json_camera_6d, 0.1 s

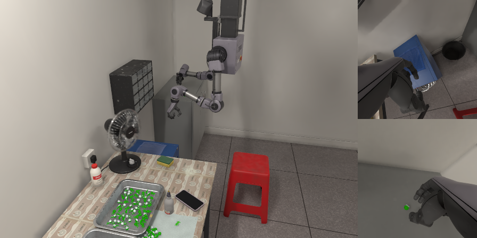R 5 -372 2841, 2 88 47, -43 -41 80, 33, tips 15 23 124, 23 71 125, 5 71 125, -11 40 66, -27 38 59. L -19 -8 2093, 47 83 29, 88 -42 -21, 18, tips 16 -24 108, 23 -69 110, 5 -44 74, -11 -40 66, -27 -38 60. Base. Camera 1797, -2 -90 -45
{"right": {"position": [0.005, -0.372, 2.841], "rotation": [-0.902, 0.219, -0.372, -0.431, -0.412, 0.803], "gripper": 0.033, "thumb": [0.015, 0.023, 0.124], "index": [0.023, 0.071, 0.125], "middle": [0.005, 0.071, 0.125], "ring": [-0.011, 0.040, 0.066], "little": [-0.027, 0.038, 0.059]}, "left": {"position": [-0.019, -0.008, 2.093], "rotation": [0.053, -0.355, 0.933, 0.882, -0.422, -0.210], "gripper": 0.018, "thumb": [0.016, -0.024, 0.108], "index": [0.023, -0.069, 0.110], "middle": [0.005, -0.044, 0.074], "ring": [-0.011, -0.040, 0.066], "little": [-0.027, -0.038, 0.060]}, "base": [0.000, 0.000, 0.000]}

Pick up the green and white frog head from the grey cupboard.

{"right": {"position": [0.005, -0.372, 2.841], "rotation": [-0.909, 0.204, -0.364, -0.416, -0.402, 0.816], "gripper": 0.033, "thumb": [0.015, 0.024, 0.124], "index": [0.023, 0.070, 0.125], "middle": [0.005, 0.070, 0.125], "ring": [-0.011, 0.040, 0.066], "little": [-0.027, 0.038, 0.059]}, "left": {"position": [-0.019, -0.008, 2.094], "rotation": [0.053, -0.356, 0.933, 0.882, -0.422, -0.210], "gripper": 0.018, "thumb": [0.015, -0.024, 0.108], "index": [0.023, -0.069, 0.109], "middle": [0.005, -0.044, 0.075], "ring": [-0.011, -0.040, 0.066], "little": [-0.027, -0.038, 0.060]}, "base": [0.000, 0.000, 0.000]}
